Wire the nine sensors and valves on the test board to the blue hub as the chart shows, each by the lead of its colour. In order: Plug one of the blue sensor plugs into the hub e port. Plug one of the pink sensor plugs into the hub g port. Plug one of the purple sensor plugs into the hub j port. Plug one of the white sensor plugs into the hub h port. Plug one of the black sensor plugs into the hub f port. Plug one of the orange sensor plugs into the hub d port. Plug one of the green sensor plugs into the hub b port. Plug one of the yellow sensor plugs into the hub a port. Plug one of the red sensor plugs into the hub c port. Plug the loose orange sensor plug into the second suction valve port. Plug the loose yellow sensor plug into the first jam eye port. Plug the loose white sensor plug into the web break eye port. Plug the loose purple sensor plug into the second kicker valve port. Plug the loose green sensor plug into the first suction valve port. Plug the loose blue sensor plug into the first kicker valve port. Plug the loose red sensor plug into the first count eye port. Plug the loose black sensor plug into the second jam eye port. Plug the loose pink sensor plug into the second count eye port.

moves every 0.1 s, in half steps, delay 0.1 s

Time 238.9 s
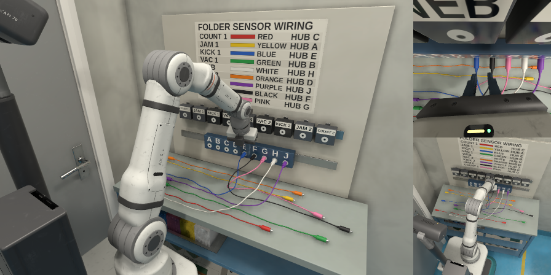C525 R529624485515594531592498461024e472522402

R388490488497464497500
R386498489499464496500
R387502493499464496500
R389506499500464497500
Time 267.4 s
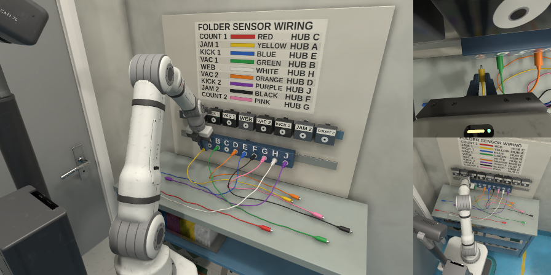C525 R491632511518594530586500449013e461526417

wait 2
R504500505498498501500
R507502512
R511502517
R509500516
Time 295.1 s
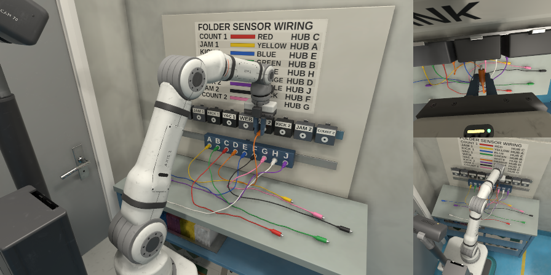C525 R545600479503600506586500449014e481526407

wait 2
R505498509502498499500
R513498518
R514500520
R511500517
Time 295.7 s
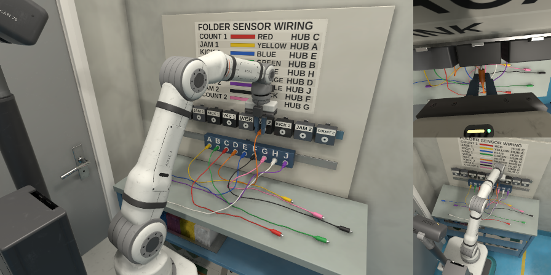C525 R546600481504600506587500450014e482527408

R509500516
R510498518502500499500
R510500518
R511500519
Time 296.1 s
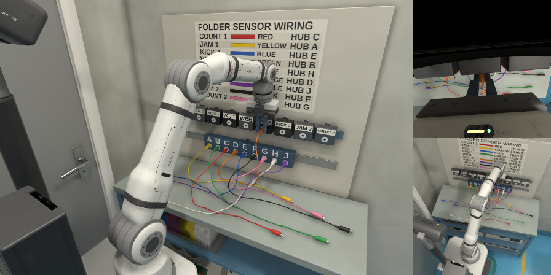C525 R548600484503600506587500450014e485529411

R514500522
R513500525
hold
hold
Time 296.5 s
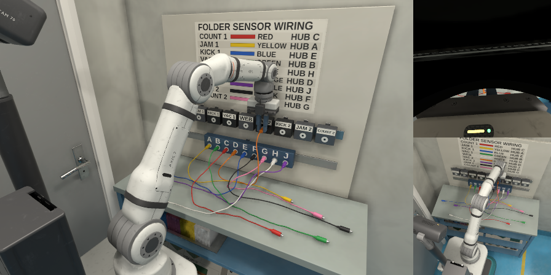C525 R549600485502600504587500450014e486531413

R507502512
R502502506
R500502503
R499500498
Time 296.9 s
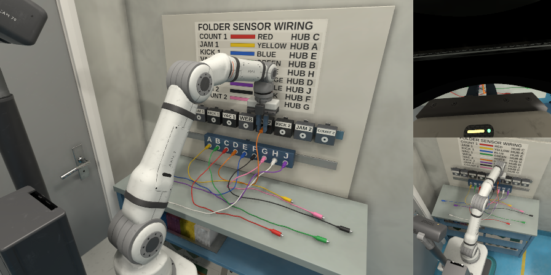C525 R549600485503600506587500450014e486531412

R499500498
hold
hold
R499500498500500500511
hold
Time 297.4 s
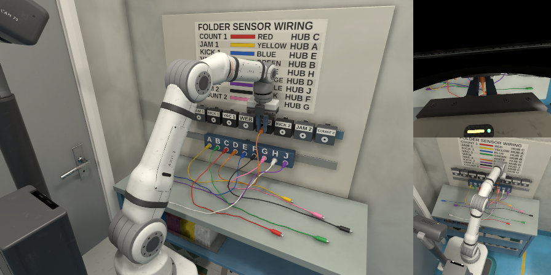C525 R549600485504600507587500450014e485530411

hold
hold
hold
hold
R499494496
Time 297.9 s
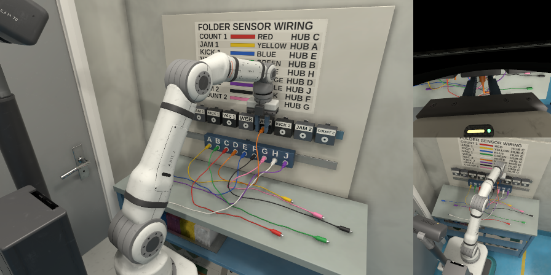C525 R548600484504600507587500450025e485529411

R498486491500502500500
R496474477498510501500
R495460460498518501500
R495458439497526503500
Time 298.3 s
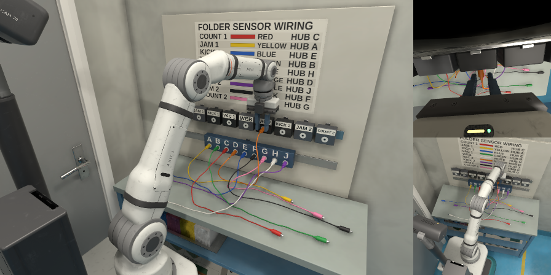C525 R548597481504600506584500446025e484528409

R495464423495534504500
R499478415495538504500
R500486411495540504500
R501496408497540505500
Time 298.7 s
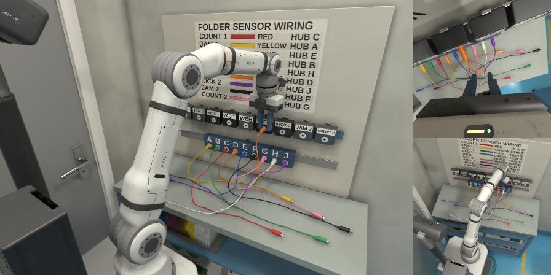C525 R548590466503600503569500427025e479524401

R503504411497540505500
R512514414497538505500
R518524419497538505500
R529538431497538505500
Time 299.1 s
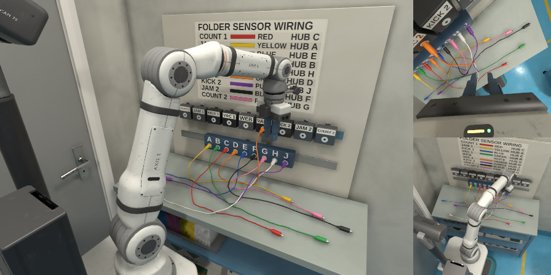C525 R549592447500600501546501411025e476520392

R539550447497540505500
R546560464497540505500
R551568480497538505500
R555570493500538506500
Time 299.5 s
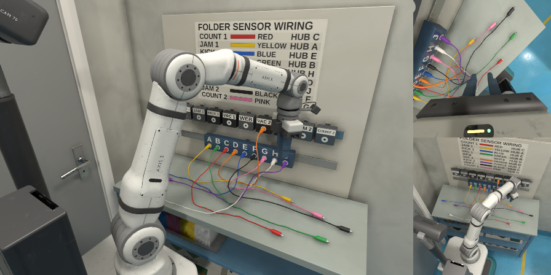C525 R557603437496600499518500402025e480521390

R554570505500540506500
R552570511500540506500
R550572518500538506500
R548574523501538504500
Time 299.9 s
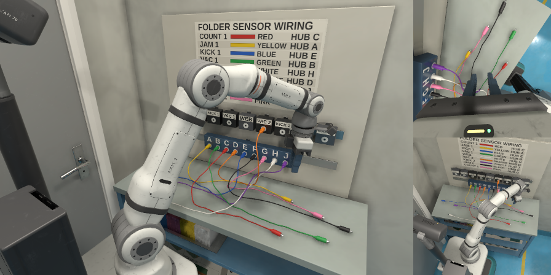C525 R568617438491600501490500400025e494528395

R542576525501540504500
R530576527501540504500
R520578533504538505500
R507578536504538505500
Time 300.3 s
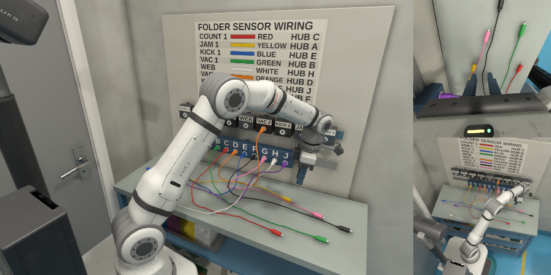C525 R576633443488599504463499407025e506537400

R493574538503538503500
R480564535503534503500
R473552530503528503500
R477536522503522503500
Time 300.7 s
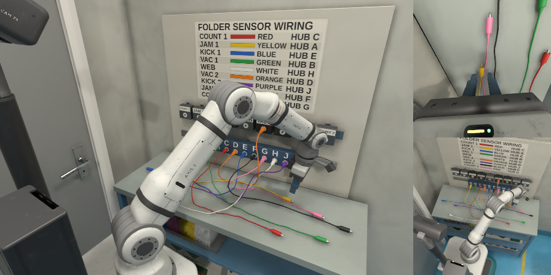C525 R574648451487599509440500420025e511543405

R483522514501514502500
R490508506503508500500
hold
R499500498500500500500
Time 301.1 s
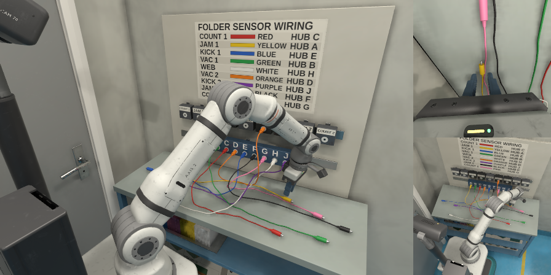C525 R571652454487598512433500426025e511543407

R500500500
hold
hold
hold
hold
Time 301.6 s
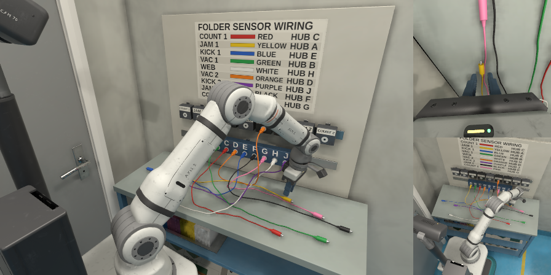C525 R570652454487598512433500426025e511543407

R500508500
R500516500
R500530500
R503536500
R503532500
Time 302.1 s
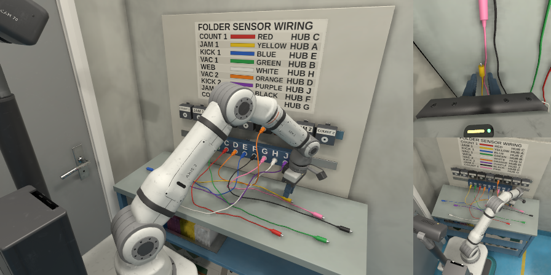C525 R570656454487598512433500426025e512545408

R500522500
R500510500
hold
R500500500
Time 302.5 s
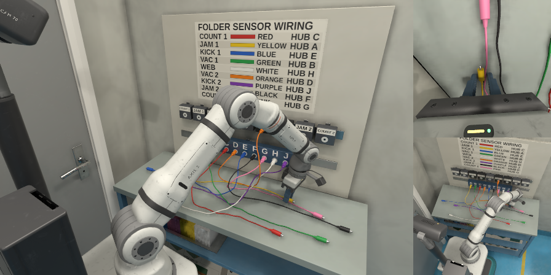C525 R571661454487598512433500426025e514547409

R499500498500500500476
hold
hold
hold
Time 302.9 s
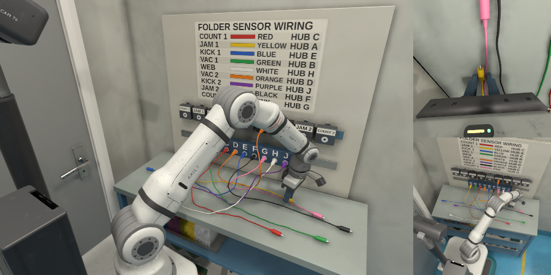C525 R571661454487598512433500426017e514547409

hold
hold
hold
hold
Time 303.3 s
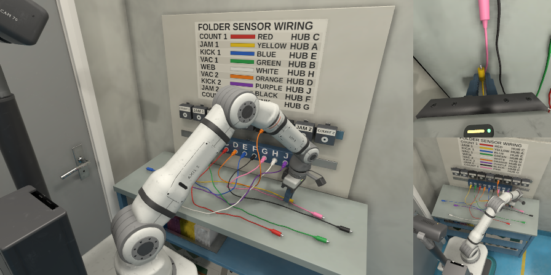C525 R571661453487598512433500426014e514547409

hold
hold
hold
hold
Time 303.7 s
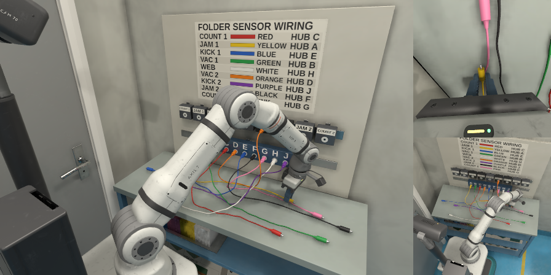C525 R571661454487598512433500426014e514547409

hold
hold
R505496496
R511494491
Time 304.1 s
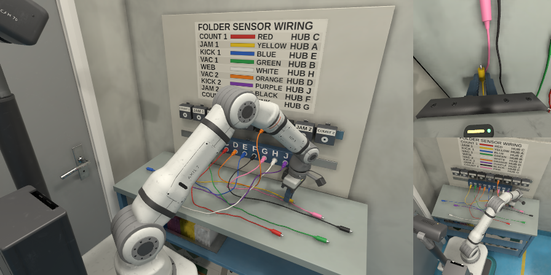C525 R571661454487598512433500426014e514547409

R520494483
R525498477
R522502479
R514504486
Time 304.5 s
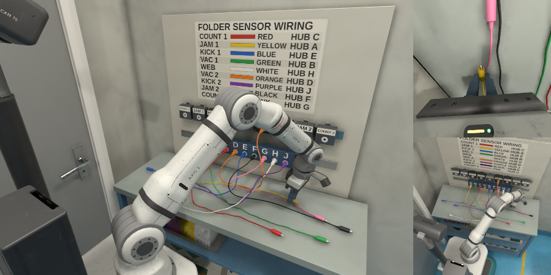C525 R574660451487598512433500426014e515548407

R508502494
hold
hold
hold
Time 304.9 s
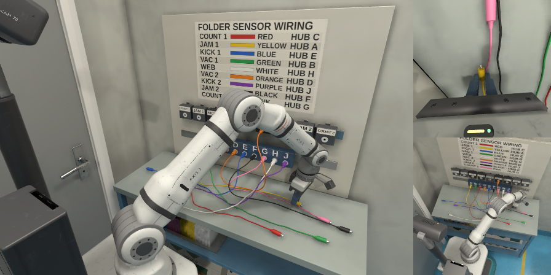C525 R576661449487598512433500426014e517548406

R500500500500500500510
hold
hold
hold
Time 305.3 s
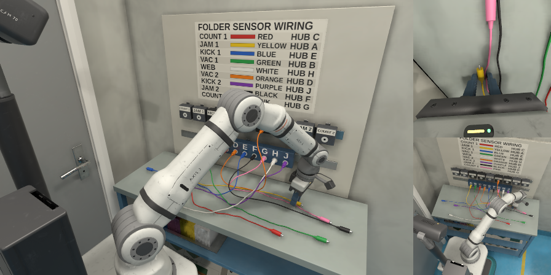C525 R576661449487598512433500426023e517549406

R500494500
R500488500500500497500
R499482498498502491500
R499476498496502483500
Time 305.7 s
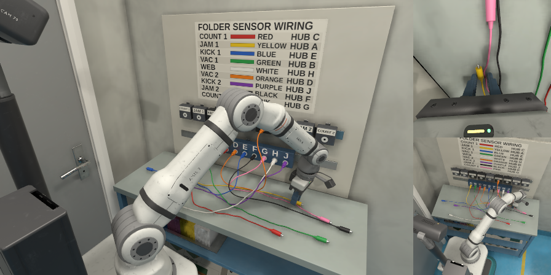C525 R576659449488599512433501426024e516548406

R499474498492502475500
R497474497490502467500
R495480497487502463500
R495484497487504463500
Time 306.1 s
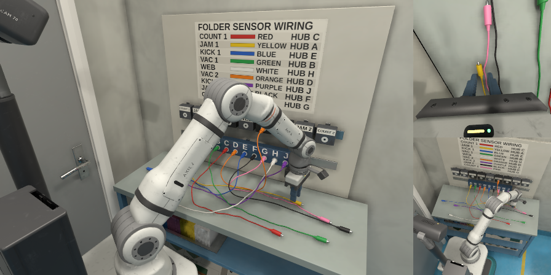C525 R576654448508600506433510426024e508541406

R493488498491504471500
R494492500495502478500
R496496498497502487500
hold
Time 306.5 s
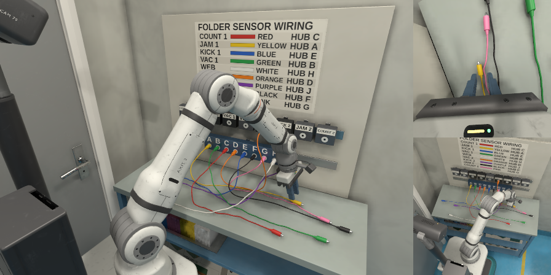C525 R575652448527596500434518427024e501536406

hold
hold
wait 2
R512502495500496500500
R524508488498494501500
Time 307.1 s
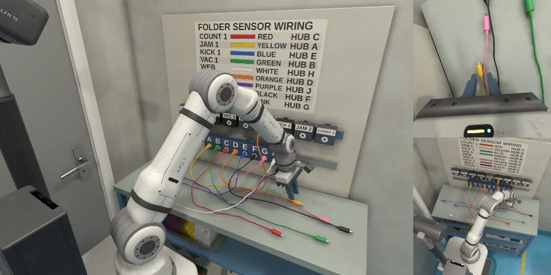C525 R574652448528596500434519427024e500535406

R540514479497492503500
R547518478497488503500
R543526482497490503500
R531532490498494501500
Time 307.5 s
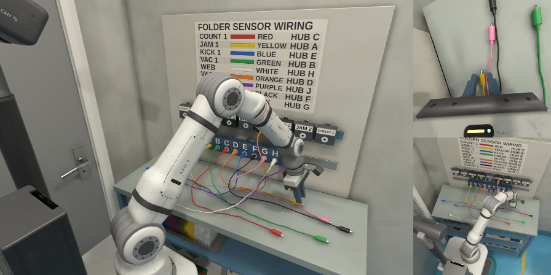C525 R582655445526596500439517423024e505538406

R514528498
R503520503
R488508510
R477504517
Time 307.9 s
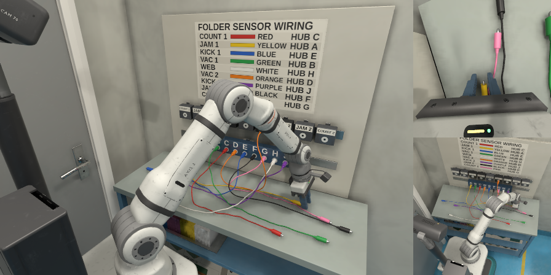C525 R586660444526597500441516421024e510542407

R470500520
R468498521
R473498518
R480500514
